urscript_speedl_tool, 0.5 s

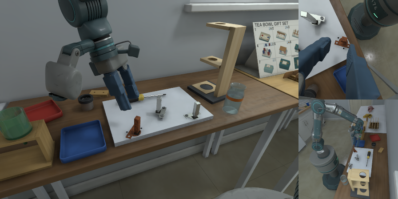R -63 252 372, 30 95 -11, -34 0 -94, 41. Base. Camera 378, 0 53 85, 100 -1 0

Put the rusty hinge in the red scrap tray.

speedl(in_tool([0.004, -0.001, 0.097, 0.00, 0.00, 0.00]), a=5)
rq_move(158)
set_base([0.000, 0.000, 0.000])
